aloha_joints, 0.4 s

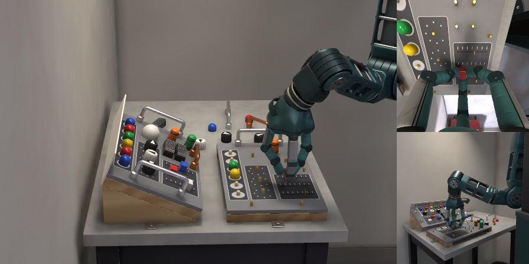R joints -76 -1 116 -40 -101 -116, 220 269 927, 0 0 -100, -100 2 0, 13, tips 0 -15 152, 13 7 151, -12 7 151. Torso joints 787. Base. Camera -173 1451 1546, 42 -82 -40, -89 -46 1
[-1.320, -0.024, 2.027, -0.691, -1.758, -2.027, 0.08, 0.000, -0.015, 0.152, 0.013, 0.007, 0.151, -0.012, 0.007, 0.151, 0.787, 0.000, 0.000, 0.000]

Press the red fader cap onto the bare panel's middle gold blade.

[-1.321, -0.025, 2.020, -0.688, -1.752, -2.022, 0.00, 0.000, -0.009, 0.149, 0.006, 0.001, 0.147, -0.007, 0.004, 0.148, 0.787, 0.000, 0.000, 0.000]
